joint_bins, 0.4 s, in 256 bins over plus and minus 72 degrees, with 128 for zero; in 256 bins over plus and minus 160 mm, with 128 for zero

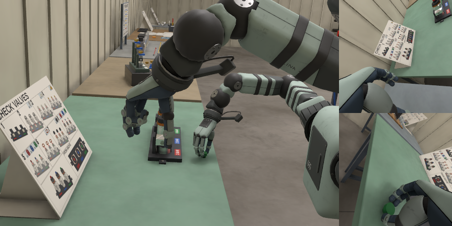R joints 150 83 37 113 58 -25 -110, 410 -326 20, 0 1 -100, 54 84 1, 24, tips 12 21 104, 20 58 105, 5 57 105, -8 34 55. L joints 162 35 28 64 60 -62 -90, 504 347 315, -1 0 -100, -82 57 1, 66, tips 13 0 105, 20 -79 106, 5 -78 106, -8 -34 55. Torso joints 621. Base. Camera 412 970 547, 9 -95 -29, -99 -11 5

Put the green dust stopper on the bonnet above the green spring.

128 128 128 128 128 128 128 39 128 130 128 128 123 128 128 122 128 128 128 128 128 128 128 128 128 128 128 209 128 128 128 128 128 128 128 128 128 128 128 128 128 128 128 128
